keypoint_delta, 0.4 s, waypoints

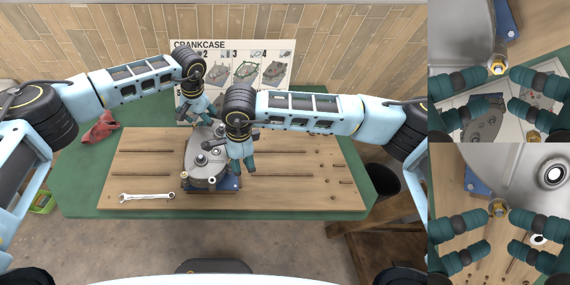R 68 496 281, 8 100 2, -24 0 97, 16, tips 19 -16 109, 19 16 109, -19 16 108, -19 -16 108. L -52 495 431, 4 100 8, -90 0 44, 18, tips 19 17 109, 19 -17 109, -19 -17 109, -19 17 109. Base. Head 0 55. Camera 606, 0 82 57, 100 0 0

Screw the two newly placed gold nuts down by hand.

R497507506509499523480499496t500500500i500500500m500499500r500501500 L494507502490500481489500522t500501500i500500500m500500500r500500500 B500500500 E500500
